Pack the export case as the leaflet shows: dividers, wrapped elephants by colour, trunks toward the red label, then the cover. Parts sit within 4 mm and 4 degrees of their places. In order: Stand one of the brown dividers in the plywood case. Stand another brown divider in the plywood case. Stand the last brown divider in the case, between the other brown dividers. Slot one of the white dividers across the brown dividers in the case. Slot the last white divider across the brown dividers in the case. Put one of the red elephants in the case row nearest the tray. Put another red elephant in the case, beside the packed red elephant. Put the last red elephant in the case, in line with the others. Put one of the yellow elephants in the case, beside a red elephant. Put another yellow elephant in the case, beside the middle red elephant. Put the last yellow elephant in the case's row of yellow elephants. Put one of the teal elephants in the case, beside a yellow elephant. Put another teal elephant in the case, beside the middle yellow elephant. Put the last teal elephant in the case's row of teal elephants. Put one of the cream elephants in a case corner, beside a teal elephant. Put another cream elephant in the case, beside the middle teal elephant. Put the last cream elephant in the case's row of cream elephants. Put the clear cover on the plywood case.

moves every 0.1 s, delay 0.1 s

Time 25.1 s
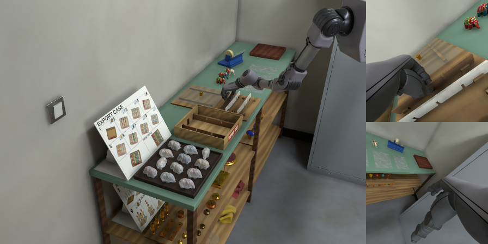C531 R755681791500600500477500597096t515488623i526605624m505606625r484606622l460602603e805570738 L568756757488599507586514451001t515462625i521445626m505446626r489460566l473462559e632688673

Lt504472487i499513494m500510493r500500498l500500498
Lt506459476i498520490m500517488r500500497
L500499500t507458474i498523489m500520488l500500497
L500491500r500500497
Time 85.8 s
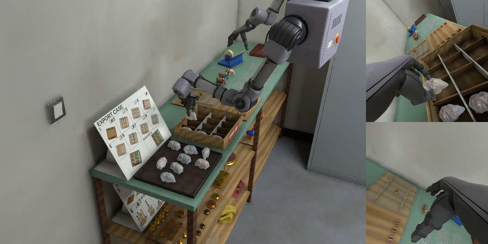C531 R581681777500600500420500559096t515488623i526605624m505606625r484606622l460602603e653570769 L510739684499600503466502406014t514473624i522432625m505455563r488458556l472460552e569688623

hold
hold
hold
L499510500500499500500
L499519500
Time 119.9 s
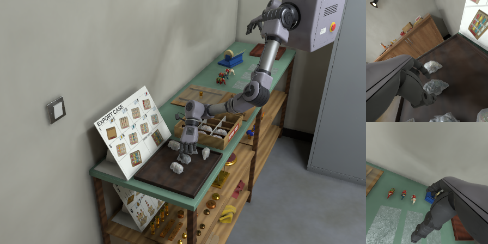C531 R616681833500600500431500572096t515488623i526605624m505606625r484606622l460602603e686570813 L501756610497599488524512596024t515480624i523426625m505456574r489460566l473462559e578676611

Lt500496500i500504500
Lt500497500i500504500
Lt500497500i500504500
Lt500497500i500499500
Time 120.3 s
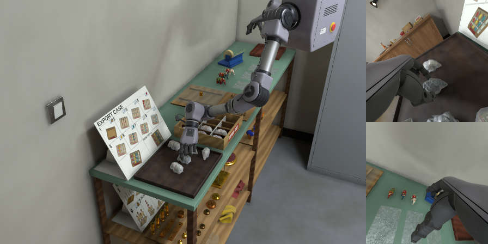C531 R616681833500600500430500572096t515488623i526605624m505606625r484606622l460602603e686570813 L501756610497599488524512596017t515476624i522431626m505456574r489460566l473462559e578677611

Lt500497499i500504499
Lt501488497i499513496m500500497r500500498l500500498
L500499499t501481494i498521493r500500497
L500490500t502479494i498521493m500500497l500500497
L500478501t503479494m500500497r500500497
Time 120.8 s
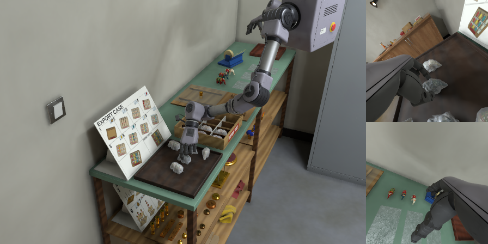C531 R616681833500600500431500572096t515488623i526605624m505606625r484606622l460602603e686570813 L502755610497599488524512596014t513474623i522433625m505456571r489460563l473462557e578676610

L500465506m500500497r500500497l500500498
L502458516t505479494m500500497l500500498
L504466535m500500497r500500497l500500498
L506478552500501499500
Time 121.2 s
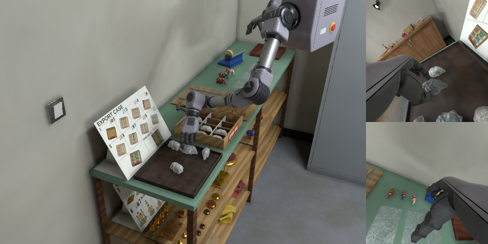C531 R616681833500600500430500572096t515488623i526605624m505606625r484606622l460602603e686570813 L502740617496599488524513596014t513474624i522433625m505456567r489460560l473462554e575669604

L508492561m500500497r500499497l500499498
L508498558500504499500
L507500548501517500500m500500497r500499498l500499498
L505500538501530500500
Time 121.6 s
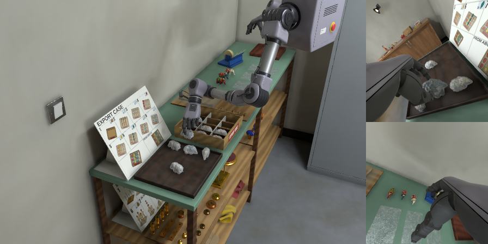C531 R616680833500600500431500572096t515488623i526605624m505606625r484606622l460602603e686570813 L505737640496599489534512593014t514474624i522433625m505456564r488459557l473461552e582683620

L505501529501537499500
L504500526501539499500t505479494m500499499r500498499l500499499
L505500524501539500500
L505500524502539500500
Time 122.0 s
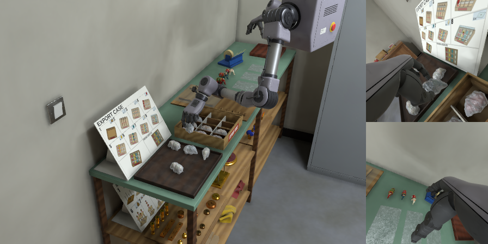C531 R616681833500600500430500572096t515488623i526605624m505606625r484606622l460602603e686570813 L507737652493599493578510561015t514474624i522433625m505455562r488457556l472460551e592684617

L506500524502540499500
L505500524501540499500
L506500524501541499500
L507499524501540499500
